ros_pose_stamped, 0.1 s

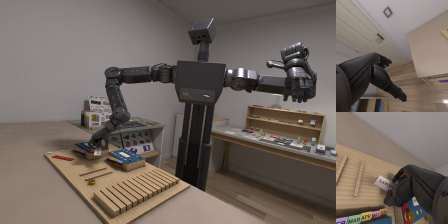R 405 -405 85, 0 0 -100, 55 -83 0, 15, tips 14 21 90, 14 58 91, 5 38 54, -8 35 48, -18 35 44. L 395 360 419, 0 0 -100, -100 0 0, 81, tips 13 10 103, 18 -89 104, 3 -90 105, -11 -90 102, -24 -88 86. Base. Camera 1102 124 400, -96 -27 -12, -28 95 10
right_pose: {position: {x: 0.4052, y: -0.4047, z: 0.0849}, orientation: {x: -0.958, y: -0.288, z: 0.001, w: 0.001}}
right_gripper: {position: 0.0146}
right_thumb: {thumb_x: 0.0139, thumb_y: 0.0208, thumb_z: 0.0902}
right_index: {index_x: 0.0141, index_y: 0.0585, index_z: 0.0910}
right_middle: {middle_x: 0.0051, middle_y: 0.0375, middle_z: 0.0538}
right_ring: {ring_x: -0.0080, ring_y: 0.0353, ring_z: 0.0484}
right_little: {little_x: -0.0182, little_y: 0.0348, little_z: 0.0437}
left_pose: {position: {x: 0.3951, y: 0.3602, z: 0.4193}, orientation: {x: 0.707, y: -0.707, z: 0.000, w: 0.001}}
left_gripper: {position: 0.0806}
left_thumb: {thumb_x: 0.0126, thumb_y: 0.0104, thumb_z: 0.1033}
left_index: {index_x: 0.0177, index_y: -0.0891, index_z: 0.1042}
left_middle: {middle_x: 0.0034, middle_y: -0.0896, middle_z: 0.1052}
left_ring: {ring_x: -0.0105, ring_y: -0.0901, ring_z: 0.1021}
left_little: {little_x: -0.0236, little_y: -0.0879, little_z: 0.0857}
base: {forward: 0.0000, left: 0.0000, turn_left: 0.000}

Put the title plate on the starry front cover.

right_pose: {position: {x: 0.3744, y: -0.3794, z: 0.0893}, orientation: {x: -0.874, y: -0.485, z: 0.001, w: 0.001}}
right_gripper: {position: 0.0000}
right_thumb: {thumb_x: 0.0140, thumb_y: 0.0246, thumb_z: 0.0891}
right_index: {index_x: 0.0141, index_y: 0.0548, index_z: 0.0898}
right_middle: {middle_x: 0.0051, middle_y: 0.0370, middle_z: 0.0542}
right_ring: {ring_x: -0.0081, ring_y: 0.0347, ring_z: 0.0490}
right_little: {little_x: -0.0179, little_y: 0.0345, little_z: 0.0439}
left_pose: {position: {x: 0.3955, y: 0.3603, z: 0.4191}, orientation: {x: 0.707, y: -0.707, z: -0.001, w: 0.000}}
base: {forward: 0.0000, left: 0.0001, turn_left: 0.000}
